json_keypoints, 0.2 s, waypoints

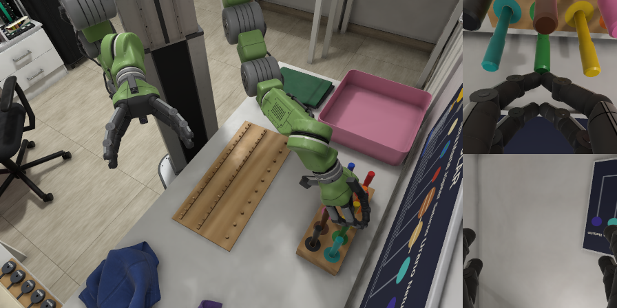R 535 -193 1185, 97 -11 -21, 9 99 -10, 126, tips 18 -74 147, 18 74 147, -18 74 147, -18 -74 147. L 763 173 939, 51 29 -81, -52 85 -2, 0, tips 19 7 147, 18 -6 147, -18 -7 147, -18 7 147. Base. Camera 942 -183 1634, -57 21 -80, 43 90 -7
{"right": {"points": [417.9, -180.0, 1209.6, 528.3, -265.1, 1192.1, 540.9, -120.3, 1177.2], "thumb": [18.4, -73.9, 146.7], "index": [18.4, 73.7, 146.7], "middle": [-18.4, 73.7, 146.7], "ring": [-18.4, -73.7, 146.7]}, "left": {"points": [701.6, 138.4, 1035.5, 757.8, 181.9, 938.3, 768.2, 164.9, 938.8], "thumb": [18.6, 7.4, 147.4], "index": [18.4, -5.8, 146.9], "middle": [-18.4, -6.8, 147.1], "ring": [-18.4, 6.5, 147.4]}, "base": [0.0, 0.0, 0.000]}

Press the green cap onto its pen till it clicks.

{"right": {"points": [417.4, -180.2, 1209.8, 527.9, -265.2, 1192.2, 540.4, -120.4, 1177.3], "ring": [-18.4, -73.6, 146.7]}, "left": {"points": [701.1, 138.3, 1018.4, 756.9, 181.8, 920.9, 767.3, 164.7, 921.3], "thumb": [18.6, 3.4, 145.3], "index": [18.4, 2.2, 143.9], "middle": [-18.4, 1.2, 144.1], "ring": [-18.4, -1.5, 144.4]}, "base": [-0.1, -0.1, 0.000]}
